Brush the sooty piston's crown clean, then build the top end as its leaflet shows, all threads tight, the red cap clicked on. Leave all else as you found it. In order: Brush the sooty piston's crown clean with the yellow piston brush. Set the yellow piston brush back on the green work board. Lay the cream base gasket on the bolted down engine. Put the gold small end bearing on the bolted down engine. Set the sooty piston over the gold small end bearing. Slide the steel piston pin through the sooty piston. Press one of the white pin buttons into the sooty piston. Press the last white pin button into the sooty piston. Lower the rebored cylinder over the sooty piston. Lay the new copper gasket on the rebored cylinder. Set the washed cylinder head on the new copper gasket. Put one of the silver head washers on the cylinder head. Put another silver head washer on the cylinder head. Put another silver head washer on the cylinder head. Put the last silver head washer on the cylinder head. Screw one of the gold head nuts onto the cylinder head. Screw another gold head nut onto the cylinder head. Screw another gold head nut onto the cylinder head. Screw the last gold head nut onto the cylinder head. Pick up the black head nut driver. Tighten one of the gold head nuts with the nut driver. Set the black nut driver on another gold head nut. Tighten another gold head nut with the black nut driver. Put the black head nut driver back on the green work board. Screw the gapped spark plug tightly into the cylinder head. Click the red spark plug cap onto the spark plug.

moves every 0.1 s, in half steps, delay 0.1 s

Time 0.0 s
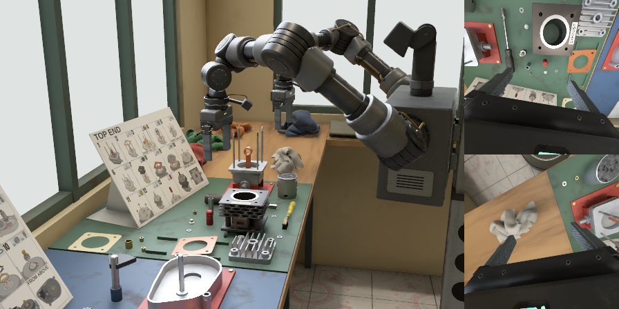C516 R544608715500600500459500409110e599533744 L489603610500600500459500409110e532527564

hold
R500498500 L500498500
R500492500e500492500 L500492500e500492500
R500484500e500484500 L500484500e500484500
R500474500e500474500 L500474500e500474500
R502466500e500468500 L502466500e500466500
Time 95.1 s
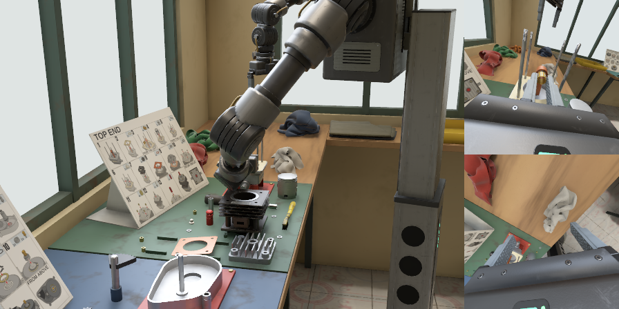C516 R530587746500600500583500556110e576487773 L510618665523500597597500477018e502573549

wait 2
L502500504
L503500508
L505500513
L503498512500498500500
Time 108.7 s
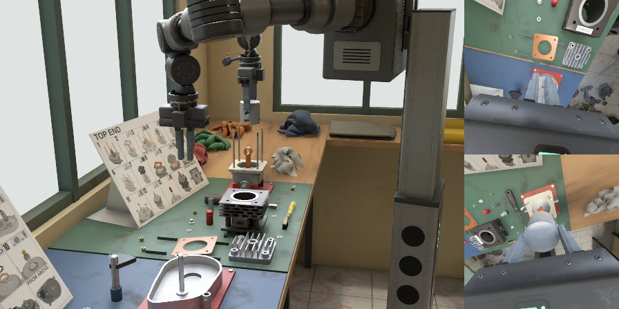C516 R512585672500600499525501597063e531487722 L471592562500600500597500477012e492505510

R500568500e490564497
R502568500
R500566500
R502562498
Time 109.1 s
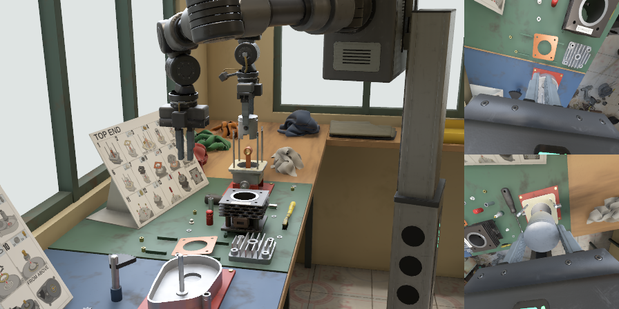C516 R512596672500600499523500597063e530496722 L471592563500600500597500477012e492505510

R502550498
R500532500
R500516502
hold
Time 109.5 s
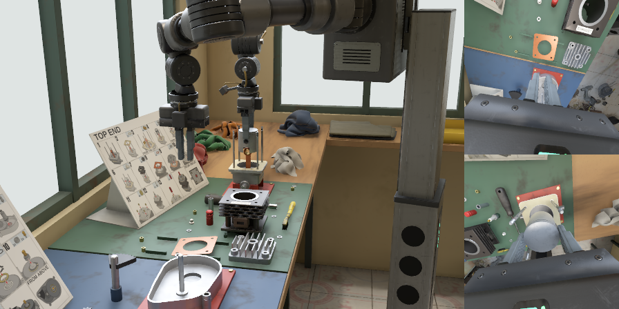C516 R512606672500600499523500597063e529505721 L471592563500600500597500477012e492505510

hold
hold
hold
R500500498
R500504498
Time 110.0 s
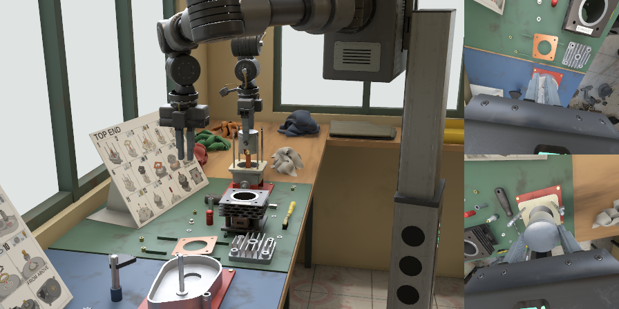C516 R512607672500600499523500597063e529505721 L471592563500600500597500477012e492505510

R502508498
R502510498
R500510498
R500510498
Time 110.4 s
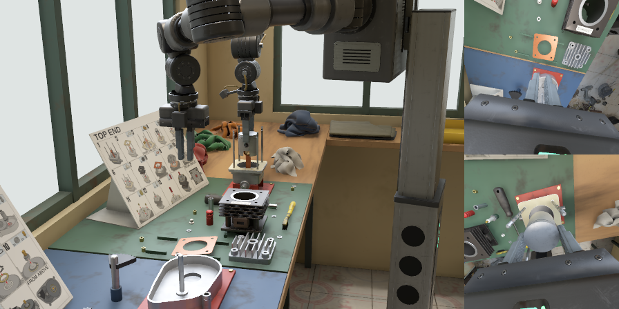C516 R512608671500600499523500597063e529506720 L471592563500600500597500477012e492505510

R500510500
R502512500
R502512500
R502512500
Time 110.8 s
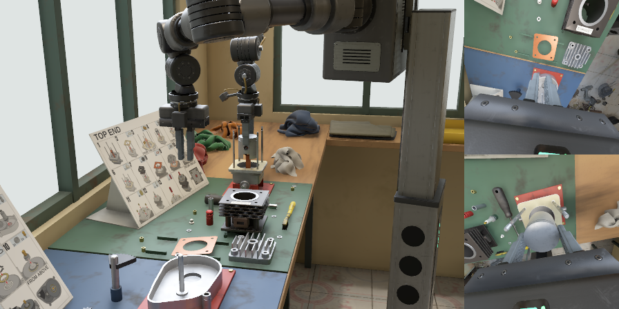C516 R512611671500600499523500597063e529508720 L471592563500600500597500477012e492505510

R500510500
R500510500
R500510500
R500510500
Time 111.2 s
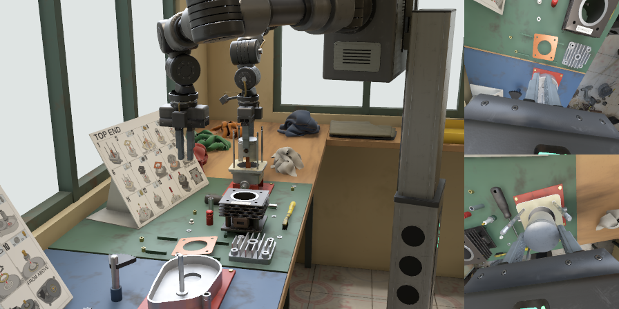C516 R512613671500600499523500597063e529510720 L471592563500600500597500477012e492505510

R500510500
R502508500
R502506500
R500504500
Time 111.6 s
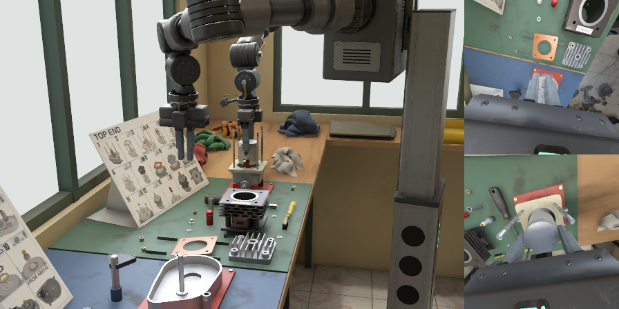C516 R512615671500600499523500597063e529512719 L471592563500600500597500477012e492505510

R500498500
hold
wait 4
R502500500500500500510
hold
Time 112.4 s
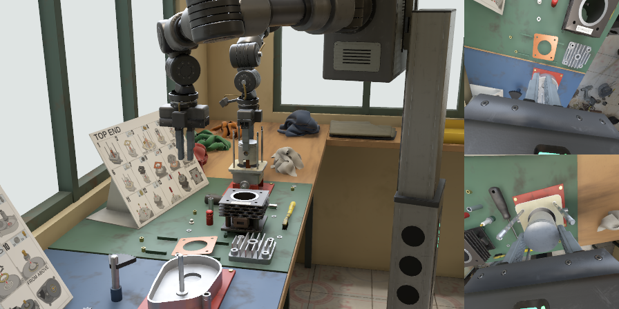C516 R512615671500600499523500597063e529512719 L471592563500600500597500477012e492505510

hold
hold
R500500500
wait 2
R500498500 L500500500500500500515
R500490500 L501502506500502500500
R500476500 L503506512500504500500
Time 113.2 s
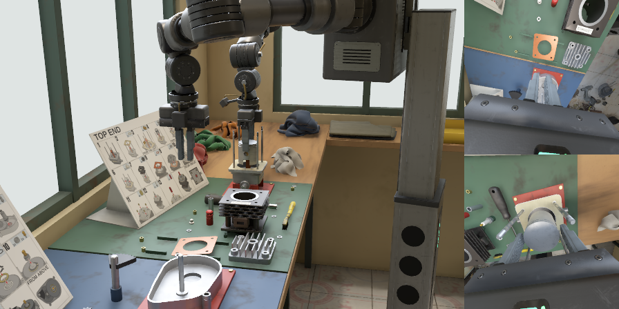C516 R512615671500600499523500597073e529512719 L471592562500600500597500477012e492505510

R500456500 L505514525500508500500e482494520
R502438500 L508522535500510500500e472494531
R502424500 L510530550500516500500
R503418506502500500500 L513538562500520500500
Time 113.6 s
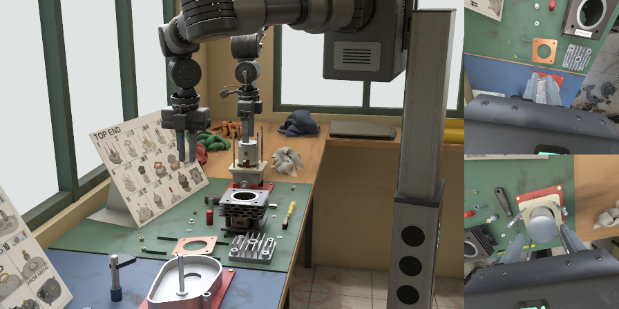C516 R512604671500600499523501597073e529504721 L472596569500600500595500470027e487505515

R508432535 L514544572500524500500
R516452566 L515548580500526500500
R523472599 L516550584500526500500
R527480616 L518550589500526500500
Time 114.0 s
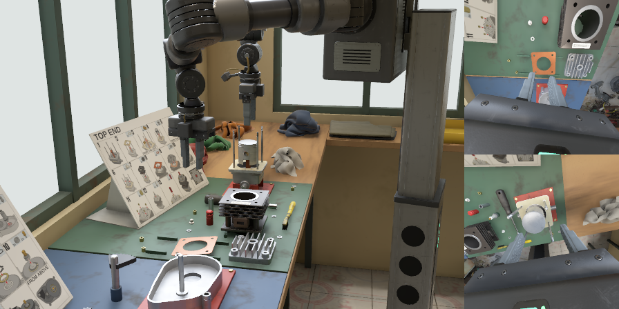C516 R514595678500600501523500597073e532496726 L474603581500600500590500457027e481508525

R530486624e563476602 L518550589500526500500
R532486623e569476599 L518550587502528500500
R530486622e575476595 L517552582502528500500
R530484622e580480590 L517552580502528500500
